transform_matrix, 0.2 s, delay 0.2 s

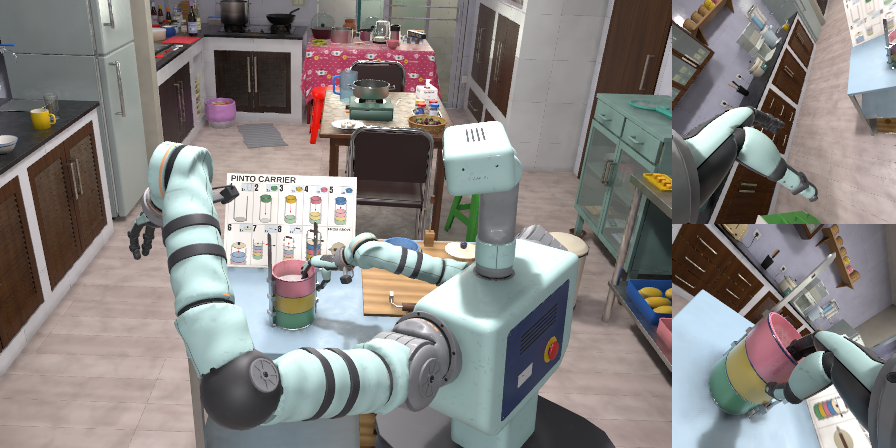R 604 -165 130, 31 6 -95, 92 23 32, 25, tips 12 20 104, 20 58 105, 5 58 105. L 373 420 519, 0 0 -100, -100 0 0, 81, tips 13 10 103, 18 -89 104, 3 -90 105. Base. Camera -370 864 988, 59 -68 -43, -74 -67 3
right matrix: -0.235 0.920 0.313 0.604 0.972 0.227 0.061 -0.165 -0.015 0.318 -0.948 0.130; gripper: 0.025; thumb: 0.012 0.020 0.104; index: 0.020 0.058 0.105; middle: 0.005 0.058 0.105
left matrix: -0.003 -1.000 0.004 0.373 -1.000 0.003 -0.003 0.420 0.003 -0.004 -1.000 0.519; gripper: 0.081; thumb: 0.013 0.010 0.103; index: 0.018 -0.089 0.104; middle: 0.003 -0.090 0.105
base: 0.000 0.000 0.000

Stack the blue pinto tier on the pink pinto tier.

right matrix: -0.235 0.920 0.313 0.587 0.972 0.227 0.061 -0.160 -0.015 0.319 -0.948 0.187; gripper: 0.026
left matrix: -0.003 -1.000 0.005 0.372 -1.000 0.003 -0.003 0.420 0.003 -0.005 -1.000 0.520
